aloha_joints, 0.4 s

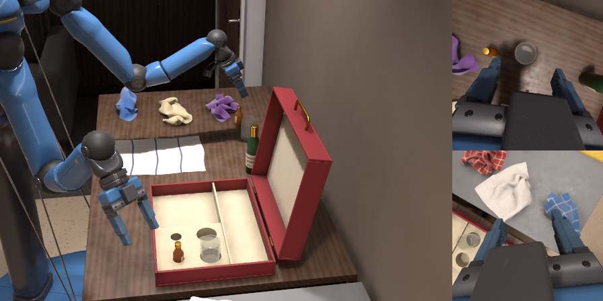R joints 35 20 117 0 -101 0, 516 -522 293, 48 -34 -81, -57 -82 0, 70. L joints 21 29 89 0 -94 1, 641 433 219, 40 16 -90, 38 -93 1, 79. Torso joints 734. Base. Camera 853 -1522 1172, -11 84 -53, 99 14 1
[0.369, 0.515, 1.559, -0.002, -1.632, 0.018, 0.84, 0.615, 0.343, 2.041, 0.005, -1.756, -0.002, 0.75, 0.734, 0.000, 0.000, 0.000]

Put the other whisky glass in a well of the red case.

[0.369, 0.520, 1.566, -0.002, -1.644, 0.018, 0.84, 0.614, 0.353, 2.045, 0.005, -1.771, -0.002, 0.75, 0.691, 0.000, 0.000, 0.000]
